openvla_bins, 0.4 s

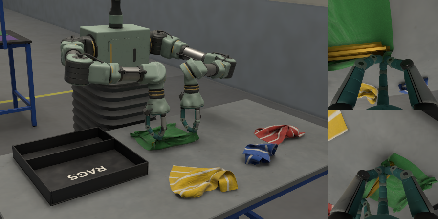R -20 101 1471, 5 97 22, -55 -15 82, 1, tips 0 -4 147, 5 8 146, -11 5 146. L 117 77 1560, 6 97 23, 58 -22 78, 1, tips 0 8 146, 9 -5 147, -6 -3 148. Base. Camera 655, 4 -94 -34

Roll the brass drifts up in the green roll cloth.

118 125 142 123 125 123 55 128 128 128 128 128 128 128 128 128 117 125 142 123 140 126 58 128 128 128 128 128 128 128 128 128 128 128 128
